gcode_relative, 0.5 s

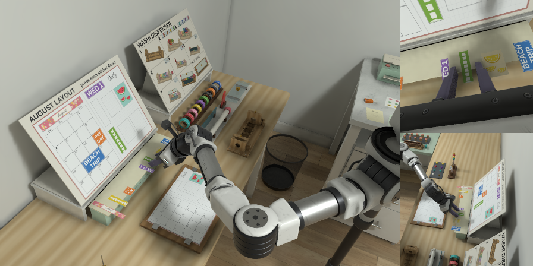R 854 -175 75, 64 -20 -74, -30 -95 0, 34. Camera 645 632 908, 6 -76 -65, -99 -14 7

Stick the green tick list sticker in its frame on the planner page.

G91 G1 X0.0 Y0.0 Z0.0 A-0.2 B0.0 C0.0 S15.0
